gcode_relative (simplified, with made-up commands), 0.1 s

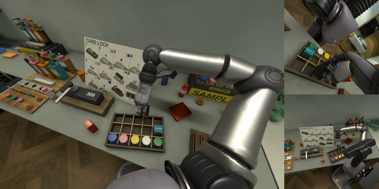R 323 -73 145, 0 0 -100, -82 58 0, 25, tips 13 21 104, 20 58 105, 5 58 105, -8 36 47. Base. Head -13 52. Camera 124 -18 493, 60 -13 -78, -22 -98 0

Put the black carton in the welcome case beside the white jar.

G91 G1 X-12.8 Y0.7 Z-4.4 A0.1 B0.2 C3.6 S10.0
